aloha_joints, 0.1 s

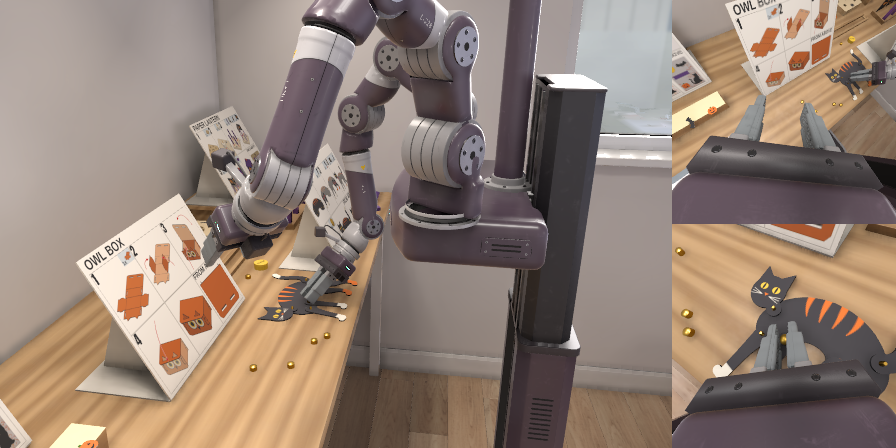R joints 24 48 83 61 126 54 -14, 359 -161 824, 56 47 -68, 64 -77 1, 14. L joints 53 10 37 107 -117 -56 -148, 369 327 1133, 54 -51 -67, -69 -72 0, 50. Torso joints 849. Base. Camera 52 1136 1478, 17 -93 -33, -98 -18 0
[0.925, 0.167, 0.654, 1.868, -2.039, -0.972, -2.583, 0.53, 0.415, 0.835, 1.455, 1.070, 2.191, 0.934, -0.250, 0.15, 0.849, 0.000, 0.000, 0.000]

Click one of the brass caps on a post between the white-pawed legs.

[0.925, 0.166, 0.652, 1.869, -2.040, -0.973, -2.581, 0.53, 0.410, 0.822, 1.458, 1.079, 2.199, 0.926, -0.250, 0.25, 0.849, 0.000, 0.000, 0.000]
